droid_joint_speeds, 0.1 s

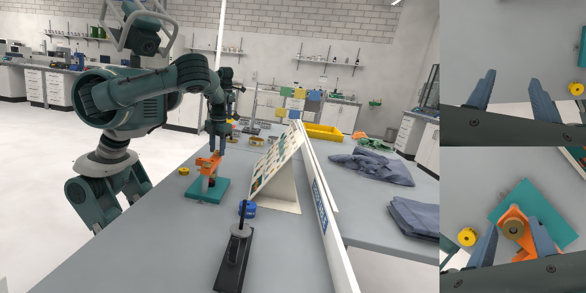R joints 112 6 -107 103 -75 67 35, 363 64 141, 6 8 -100, 84 -54 0, 44. L joints 133 84 -110 129 -77 97 31, 336 329 234, 17 -5 -99, -25 -97 0, 48. Torso joints 350. Base. Camera 571 -902 448, -19 94 -28, 97 23 11

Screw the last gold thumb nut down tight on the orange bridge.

[-0.13, -0.04, 0.12, -0.17, 0.06, 0.30, -1.39, 0.60, 0.00, -0.01, 0.00, 0.00, 0.00, 0.00, 0.01, 0.57, 0.000, 0.000, 0.000, 0.00]
